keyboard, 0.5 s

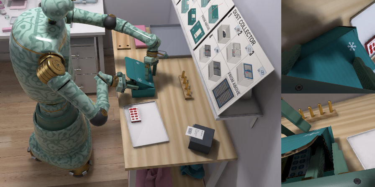R 29 1256 1186, 94 34 10, 11 1 -99, 17. L 116 1258 1278, -3 88 -48, -46 -44 -77, 100. Base. Camera 1348, 3 74 67, 100 -4 0

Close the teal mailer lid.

R> a36 r22 s34 k1 j6 L> x1
